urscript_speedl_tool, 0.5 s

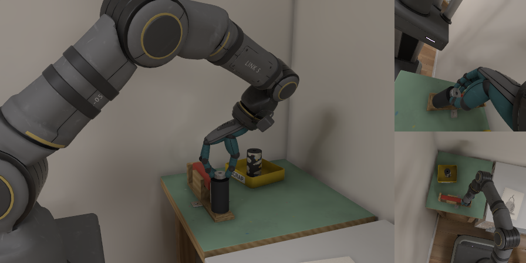R 40 289 698, 0 100 0, -96 0 29, 19, tips 13 23 104, 20 54 105, 5 54 105. Base. Camera 388, -1 28 96, 100 2 0

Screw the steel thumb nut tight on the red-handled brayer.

speedl(in_tool([0.000, 0.001, -0.001, 0.00, 0.00, 1.43]), a=5)
rq_move(246)
set_thumb([0.000, 0.000, 0.000])
set_index([0.000, -0.006, -0.001])
set_middle([0.000, -0.006, 0.000])
set_base([0.000, 0.000, 0.000])
